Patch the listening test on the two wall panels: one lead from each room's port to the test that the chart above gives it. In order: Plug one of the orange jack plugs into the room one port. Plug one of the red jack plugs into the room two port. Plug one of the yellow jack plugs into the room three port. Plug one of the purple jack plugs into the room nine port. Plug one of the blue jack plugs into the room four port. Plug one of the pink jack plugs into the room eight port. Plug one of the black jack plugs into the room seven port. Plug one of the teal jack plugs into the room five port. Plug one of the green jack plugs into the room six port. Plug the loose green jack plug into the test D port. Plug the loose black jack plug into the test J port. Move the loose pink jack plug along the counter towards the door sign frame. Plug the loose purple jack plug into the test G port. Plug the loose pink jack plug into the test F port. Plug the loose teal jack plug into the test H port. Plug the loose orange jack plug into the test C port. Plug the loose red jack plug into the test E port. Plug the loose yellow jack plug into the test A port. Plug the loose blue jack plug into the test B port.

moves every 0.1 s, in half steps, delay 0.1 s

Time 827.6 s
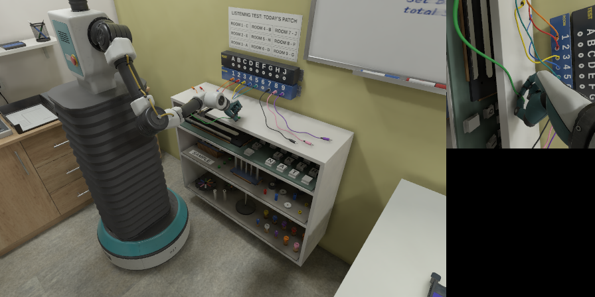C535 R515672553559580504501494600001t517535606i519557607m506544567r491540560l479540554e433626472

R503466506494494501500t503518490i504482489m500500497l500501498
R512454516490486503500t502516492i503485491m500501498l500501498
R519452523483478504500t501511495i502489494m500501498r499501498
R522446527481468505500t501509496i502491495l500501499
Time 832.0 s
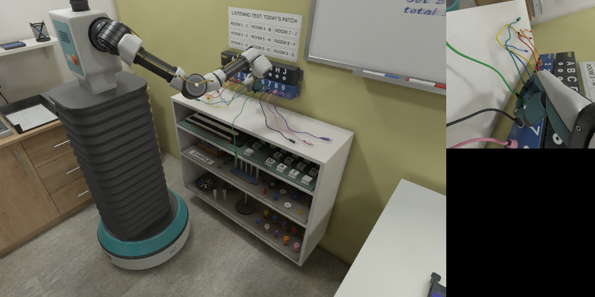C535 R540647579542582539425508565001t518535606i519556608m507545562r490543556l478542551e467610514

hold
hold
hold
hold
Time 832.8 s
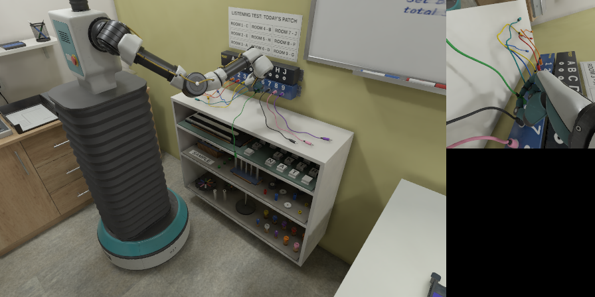C535 R541648579541583539423507564001t518535606i519556608m507545562r490543556l478542551e468609516

R505506511495492503500t500510495i502491494
R501502506t501511495i502490495
R502500502498498500500t501513493i503488493
Rt501515492i503486492
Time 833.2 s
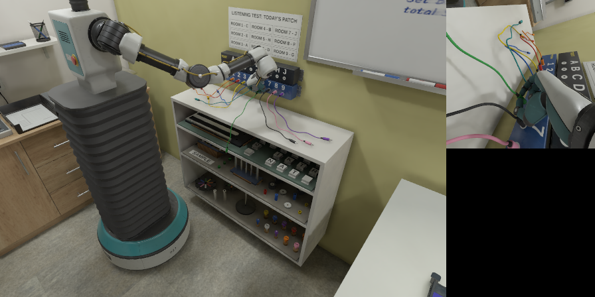C535 R542650581537584539420507560000t518535606i518556608m507545562r490543556l478542551e471604525

Rt501516491i503484490
R500500502500500500500t502518489i504482488
Rt502520487i504480486
Rt502521486i504479485
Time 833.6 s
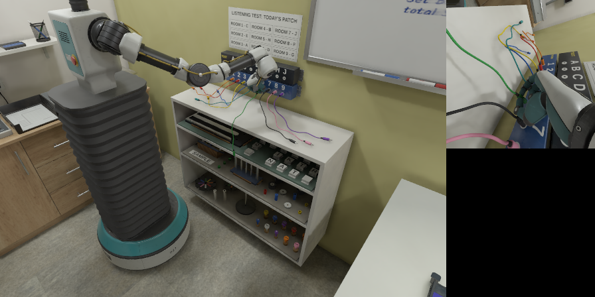C535 R542650581536585539420507559000t518536606i519556608m507545562r490543556l478542551e471603526

hold
hold
hold
hold
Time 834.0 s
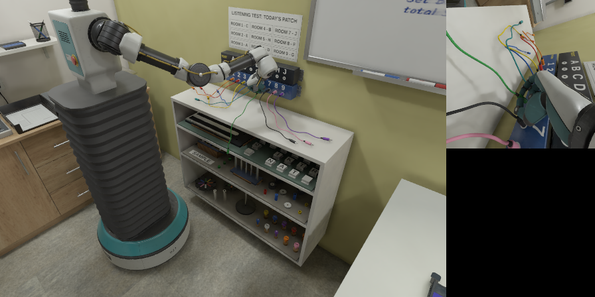C535 R542650581536585539420507559000t518536606i519556608m507545562r490543556l478542551e471603526

hold
hold
hold
hold
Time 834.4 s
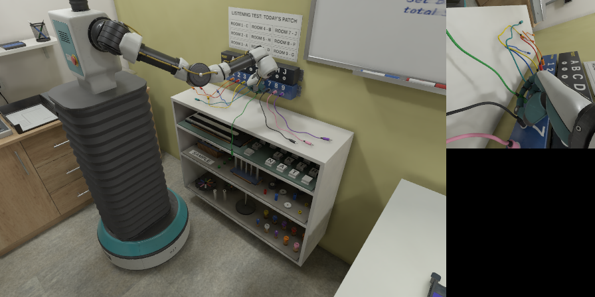C535 R542650581536585539420507559000t518537606i519556608m507545562r490543556l478542551e471603526

hold
hold
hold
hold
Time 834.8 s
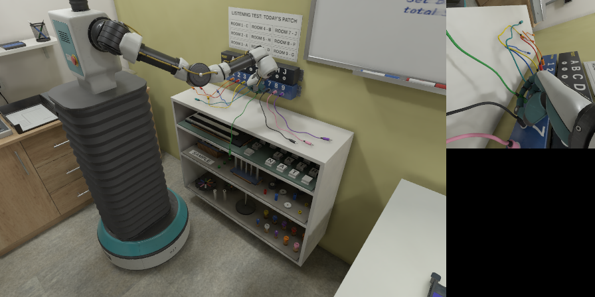C535 R542650581536585539420507559000t518537606i519556608m507545562r490543556l478542551e471603526

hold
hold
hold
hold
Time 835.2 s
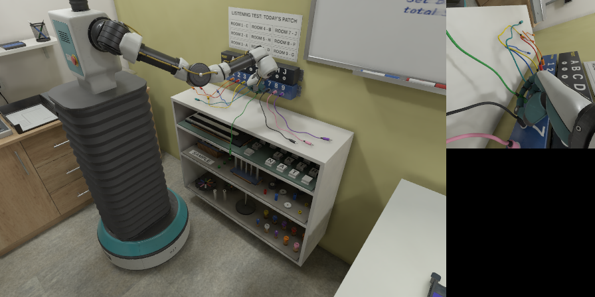C535 R542650581536585539420507559000t518537606i519556608m507545562r490543556l478542551e471603526

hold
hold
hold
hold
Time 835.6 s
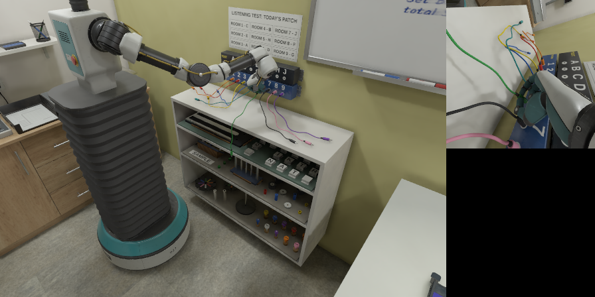C535 R542650581536585539420507559000t518537606i519556608m507545562r490543556l478542551e471603526

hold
R506504503
R511508506
R511506506
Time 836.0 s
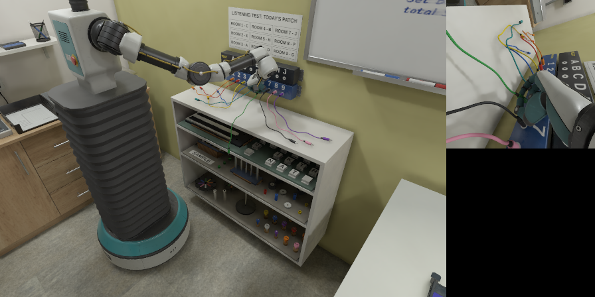C535 R542651582536585539420506559000t518537606i519557608m507545562r490543556l478542551e472602527

R512502504
R511500506
R513500508
hold
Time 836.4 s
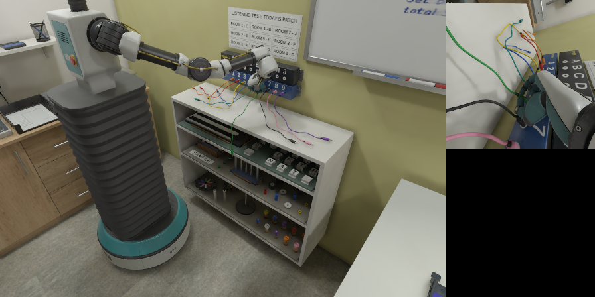C535 R543651583536585539420507559000t518538606i519557609m507545562r490543556l478542551e473599530

R511498506
hold
hold
hold
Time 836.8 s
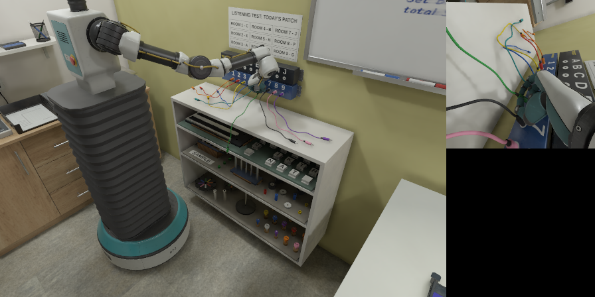C535 R543651583536585539419507559000t518538606i519557609m507545562r490543556l478542551e473597532

hold
hold
hold
hold
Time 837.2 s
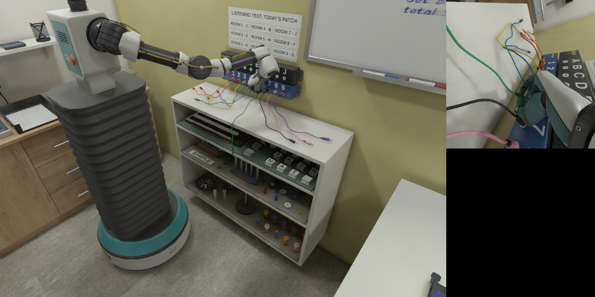C535 R543651583536585539419507559000t518538606i519557609m507545562r490543556l478542551e473597532

hold
hold
hold
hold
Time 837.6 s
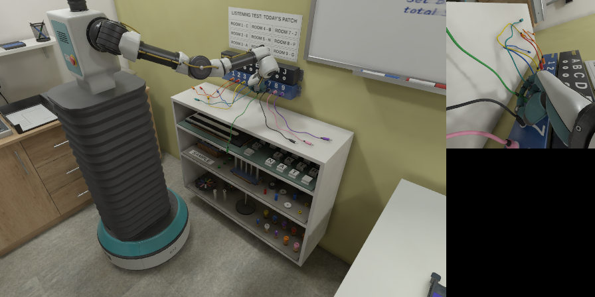C535 R543651583536585539419507559000t518538606i519557609m507545562r490543556l478542551e473597532

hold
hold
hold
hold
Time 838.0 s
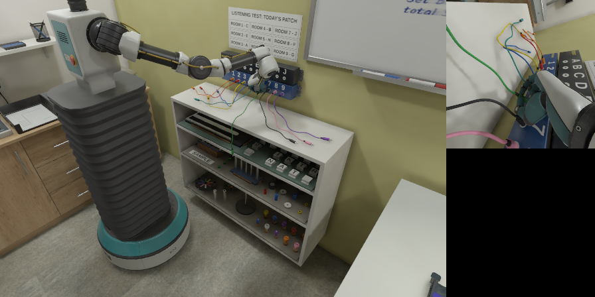C535 R543651583536585539419507559000t518538606i519557609m507545562r490543556l478542551e473597532

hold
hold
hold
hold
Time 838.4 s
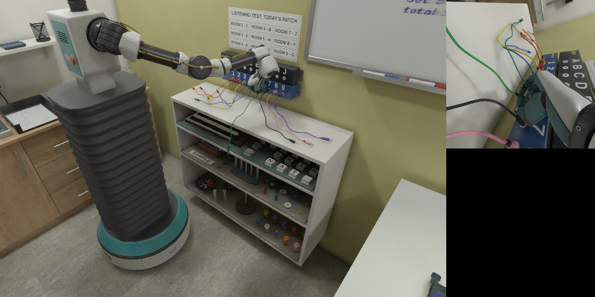C535 R543651583536585539419507559000t518538606i519557609m507545562r490543556l478542551e473597532

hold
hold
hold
R506498497500506500500
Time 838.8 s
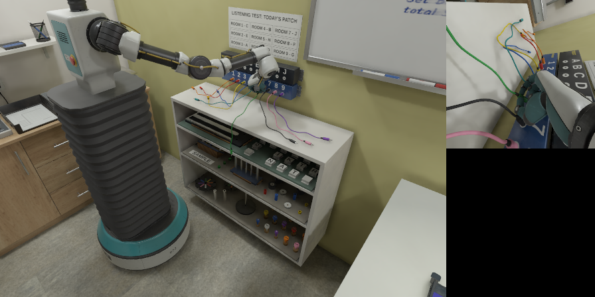C535 R543651583536585539419507559000t518538606i519557609m507545562r490543556l478542551e473597532

R497498490
R494496487500508502500
R492496487500508502500
R493494491
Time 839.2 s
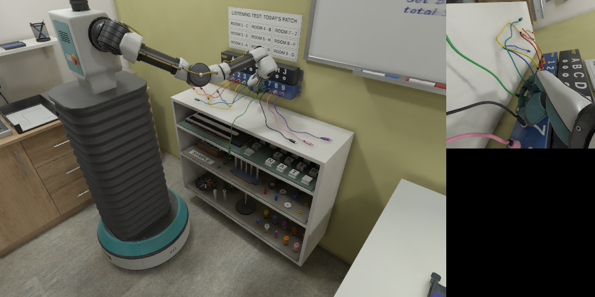C535 R543651581537585538422507562000t515538605i519557609m507545562r490543556l478542551e471603526

R493494493500504500500
hold
Rt505518489i504479486
Rt504514492i503483489m500500499r499501499l500500499
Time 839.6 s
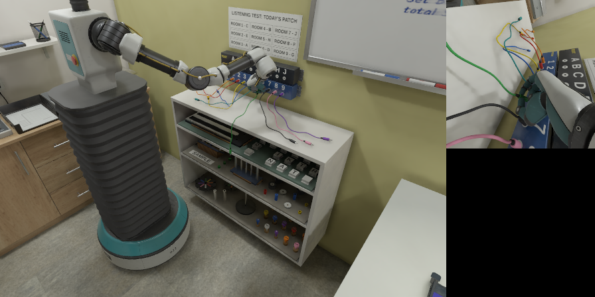C535 R542650580538585537423507563000t515538605i519557609m507545562r490543556l478542551e470606523

Rt504510495i502487493
Rt503509495
hold
Rt503510495m500500501
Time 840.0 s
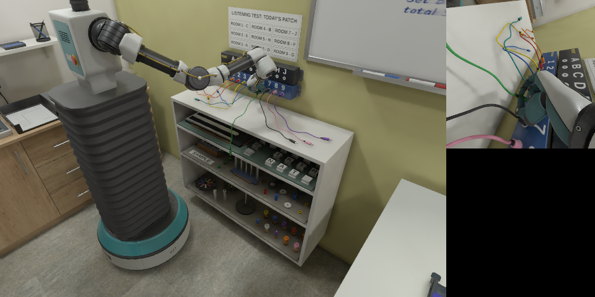C535 R542650580538585537423507563000t516537606i520557609m507545561r489544555l478542550e470606523

Rt503512494i501486492l500500501
Rt503514492i502484490
Rt504516490i502483488r500499500
Rt504518489i502481487l501500500
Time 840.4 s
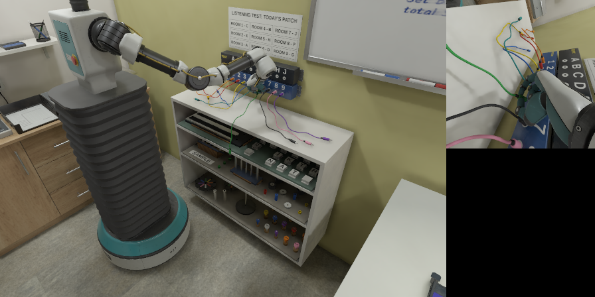C535 R542650580538585537423507563000t515537606i520557609m507545562r489544555l477542551e470606523

Rt505520487i504479485
Rt505521486i505478484
hold
hold
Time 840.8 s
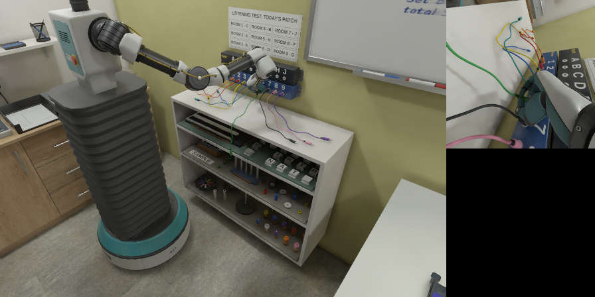C535 R542650580538585537423507563000t515537606i519557609m507545562r489543556l478542551e470606523

hold
hold
hold
hold
